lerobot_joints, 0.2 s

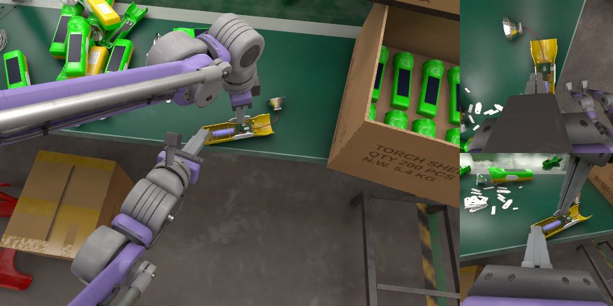R joints -49 53 137 6 25 166, 442 437 30, 49 71 -50, 82 -57 0, 0. L joints 27 42 113 6 78 -31, 533 458 41, 8 0 -100, -6 -100 -1, 1. Torso joints 276. Camera 412 106 677, 11 39 -91, 97 -23 2
{"right_j1.pos": -48.8, "right_j2.pos": 52.8, "right_j3.pos": 137.0, "right_j4.pos": 6.4, "right_j5.pos": 25.0, "right_j6.pos": 165.5, "right_grip.pos": 0, "left_j1.pos": 26.8, "left_j2.pos": 42.2, "left_j3.pos": 112.8, "left_j4.pos": 5.9, "left_j5.pos": 78.4, "left_j6.pos": -30.9, "left_grip.pos": 1, "t1.pos": 276.4}

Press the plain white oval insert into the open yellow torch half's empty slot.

{"right_j1.pos": -48.8, "right_j2.pos": 52.9, "right_j3.pos": 136.9, "right_j4.pos": 6.2, "right_j5.pos": 25.3, "right_j6.pos": 165.6, "right_grip.pos": 0, "left_j1.pos": 26.8, "left_j2.pos": 42.2, "left_j3.pos": 112.8, "left_j4.pos": 5.9, "left_j5.pos": 78.4, "left_j6.pos": -30.9, "left_grip.pos": 0, "t1.pos": 276.5}
